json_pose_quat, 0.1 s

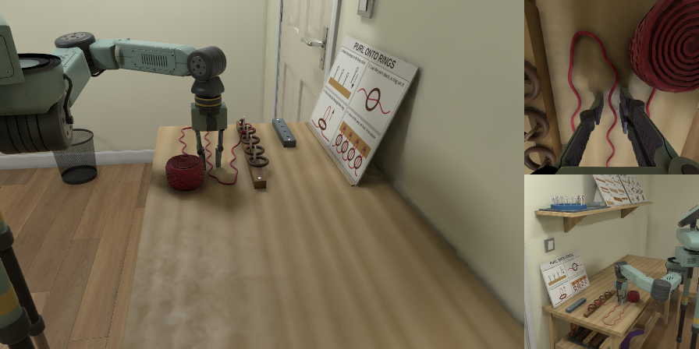R 590 28 18, 0 0 -100, -92 40 0, 26. Base. Camera 194 -746 462, 51 71 -49, 82 -57 4
{"arm": {"position": [0.590, 0.028, 0.018], "rotation": [0.001, 0.549, -0.836, 0.001], "gripper": 0.026}, "base": [0.000, 0.000, 0.000]}

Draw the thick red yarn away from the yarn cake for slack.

{"arm": {"position": [0.590, 0.028, 0.017], "gripper": 0.016}}
